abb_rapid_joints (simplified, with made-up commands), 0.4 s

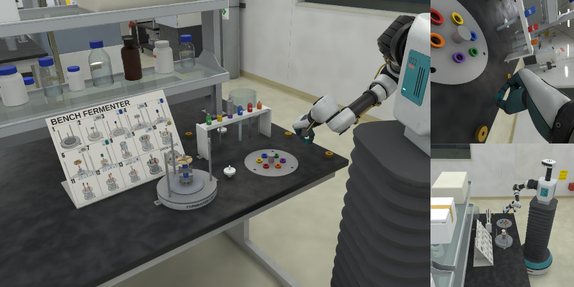R joints -50 47 130 -12 -91 78, 148 -465 59, -34 -28 -90, 63 -78 0, 3, tips 14 33 124, 16 58 126, 7 43 67, -10 40 59, -21 40 53. Torso joints 448. Base. Camera 567 758 710, -5 -88 -46, -100 7 -4
MoveAbsJ [-50.1,46.8,129.6,-11.7,-91.0,78.0], v10, fine, tool0;
g_MoveTo 2.7;
Set_thumb [14.5,33.3,124.2];
Set_index [15.7,58.4,125.5];
Set_middle [6.7,43.5,66.6];
Set_ring [-9.6,40.0,58.7];
Set_little [-21.2,39.8,53.4];
Set_torso [448.2];
Set_base [0.0,0.0,0.0];

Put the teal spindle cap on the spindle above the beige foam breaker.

MoveAbsJ [-40.9,42.1,128.8,-14.7,-82.2,56.9], v200, fine, tool0;
g_MoveTo 0.0;
Set_thumb [16.0,48.5,119.5];
Set_index [17.8,44.7,120.7];
Set_middle [6.7,44.6,63.0];
Set_ring [-10.6,41.7,56.8];
Set_little [-21.2,40.6,52.1];
Set_base [-0.1,0.0,0.0];
